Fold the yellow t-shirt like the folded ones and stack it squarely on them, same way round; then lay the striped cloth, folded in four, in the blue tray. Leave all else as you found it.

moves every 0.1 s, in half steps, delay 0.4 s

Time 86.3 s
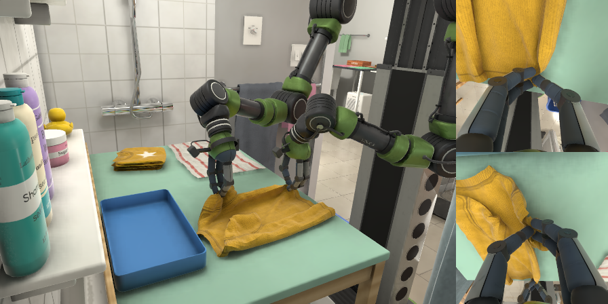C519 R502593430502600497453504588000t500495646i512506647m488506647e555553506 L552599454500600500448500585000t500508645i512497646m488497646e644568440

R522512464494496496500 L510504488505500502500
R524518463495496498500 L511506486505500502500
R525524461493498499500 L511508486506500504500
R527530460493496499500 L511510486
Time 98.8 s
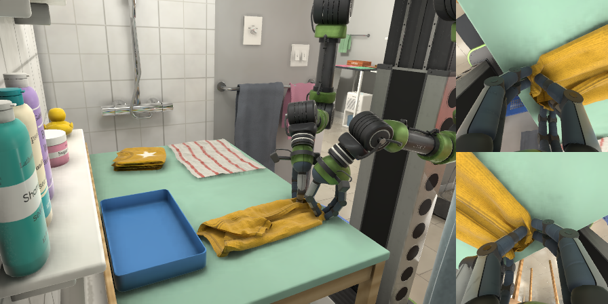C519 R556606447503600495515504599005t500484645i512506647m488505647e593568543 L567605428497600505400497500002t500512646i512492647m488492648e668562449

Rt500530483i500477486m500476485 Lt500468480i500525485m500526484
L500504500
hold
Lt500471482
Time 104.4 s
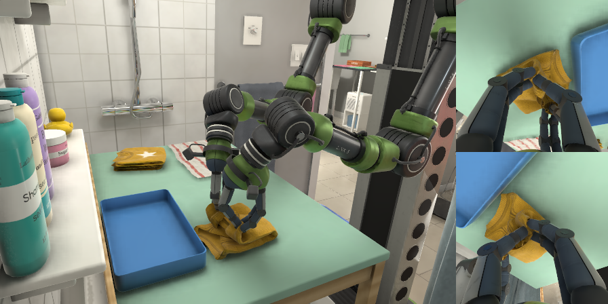C519 R499594414503600496517504599000t500486643i512501646m488502646e556551499 L512594393498600505400498500000t500509644i512497646m488496647e606562426

hold
hold
hold
hold
L501496502
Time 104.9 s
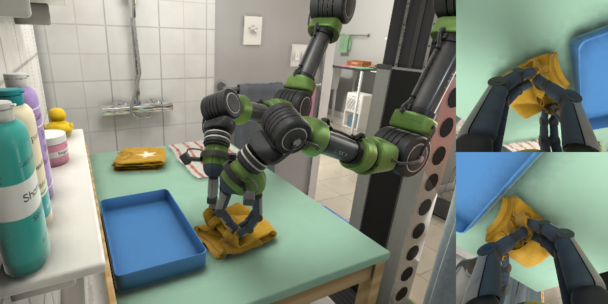C519 R499595414503600495517504599000t500486643i512501646m488502646e556551499 L511595393498600505400498500000t500509644i512497646m488496647e606562425

hold
hold
L501498502
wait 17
R513486509 L510486506
R526476516 L520474512
R536468522 L527466518
R542466526 L533466521
R543470527 L536470522
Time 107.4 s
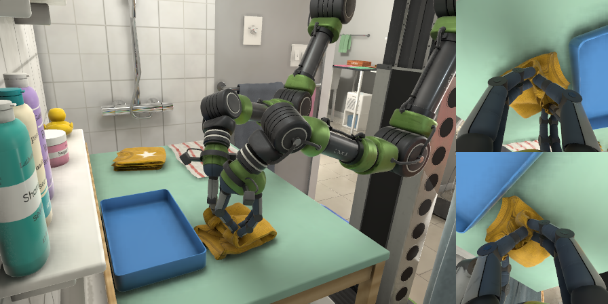C519 R499595414503600495517504599000t500486643i512501646m488502646e556551499 L511595393498600505400498500000t500509644i512497646m488496647e606562426

R546474528502498499500 L537476524
R549480531 L541480524
R553484534 L545484527500502500500
R552488532500500500500 L544488525
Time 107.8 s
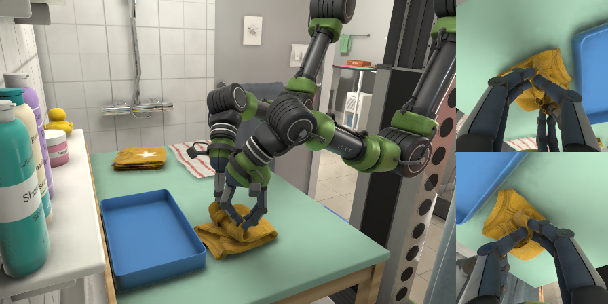C519 R504591417502600495516504599000t500486643i512501646m488502646e560554503 L515590395497600504400497500000t500509644i512497646m488496647e609563427

R546492528 L540492522
R532496519 L528496515
R516502510 L515502508
R504510504 L504508503
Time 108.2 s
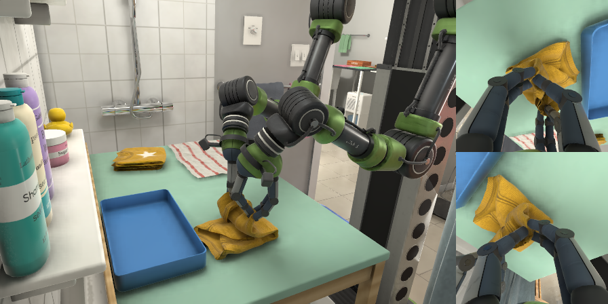C519 R511588421503600496516504599000t500486643i512501646m488502646e565558507 L521588399497600504400497501000t500509644i512497646m488496647e614565430

R497516499 L495514498
R492522497 L488522495
R487528493 L482528491
R479534490 L473534487
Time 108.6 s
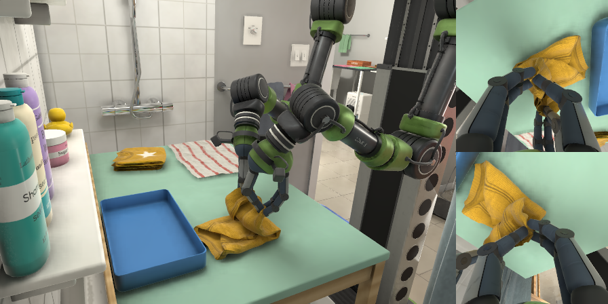C519 R516587424502600496516504599000t500486643i512501646m488502646e568559509 L525587401497600505400497501000t500509644i512497646m488496647e617565431

R473536487 L469536482
R479528490 L472528485
R487516493
hold
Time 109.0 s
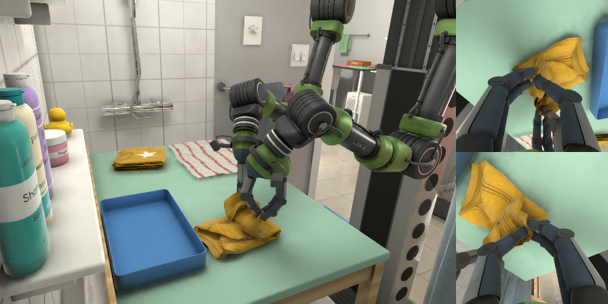C519 R515591423503600496516504599000t500486643i512501646m488502646e567559509 L523591400498600505400498501000t500509644i512497646m488496647e616565430

hold
hold
hold
hold
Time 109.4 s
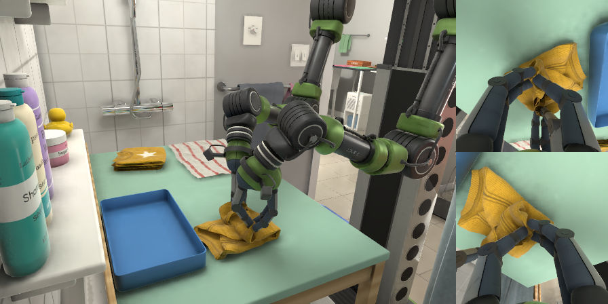C519 R511595421503600496516504599000t500486643i512501646m488502646e565558508 L519595397498600505400498501000t500509644i512497646m488496647e614564429

R511482508505502493500 L516482510504502494500
R521464514511504486500 L529464517509506487500
R527450518514506479500 L539450523512510480500
R530448519514506475500 L541450524515512477500
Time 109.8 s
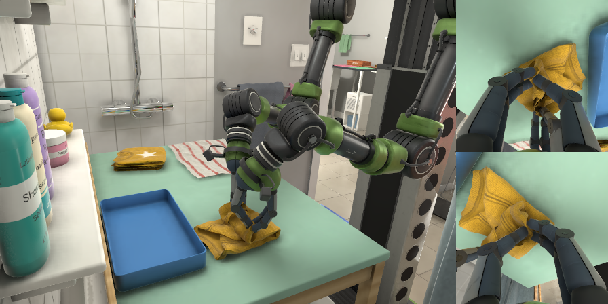C519 R511595421503600496516504599000t500486643i512501646m488502646e565558508 L519595397497600505400497501000t500509644i512497646m488496647e614564429

R527454518514506475500 L539454523515512477500
R524458517514506475500 L535460520515512477500
R522466516515504477500 L530466519515508477500
R521470514513502478500 L527470518513504478500
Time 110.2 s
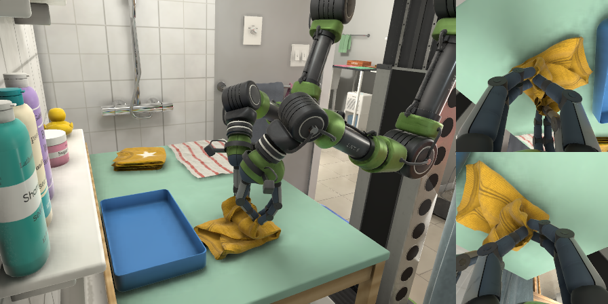C519 R515590423511599501518497598000t500486643i512501646m488502646e564557505 L524590400506599510400505505000t500509644i512497646m488496647e612564428

R520474512512502480500 L526474516512502478500
R518478513512500480500 L523478515512500478500
R514482511512500480500 L518484513511500481500
R511490508512500480500 L511490508511500481500
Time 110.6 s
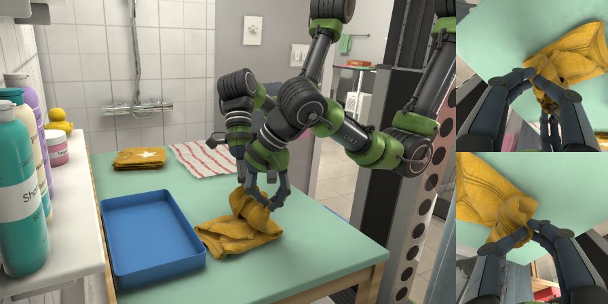C519 R519584426524597508520487597000t500486643i512501646m488502646e561554502 L529584403518597517402517511000t500509644i512497646m488496647e607562426

R498498501511500481500 L500498500511500481500
R486506494509500482500 L487506491511500481500
R472516485510500484500 L471516483510500484500
R461524477508500485500 L459524476510500484500
